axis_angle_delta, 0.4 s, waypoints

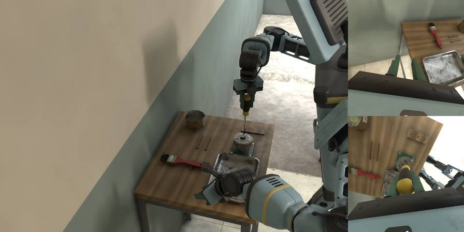R 374 -110 227, 1 0 -100, -85 -53 -1, 29. L 438 367 179, 64 -30 -71, -42 -91 1, 31. Base. Camera 209 1133 1053, 30 -76 -57, -94 -33 -7

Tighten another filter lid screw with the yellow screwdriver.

right position: -0.2 -0.2 0.7; rotation: 0.00 0.00 1.00 30.9; gripper: 0.1
left position: 0.0 0.0 0.0
base: 0.0 0.0 0.0
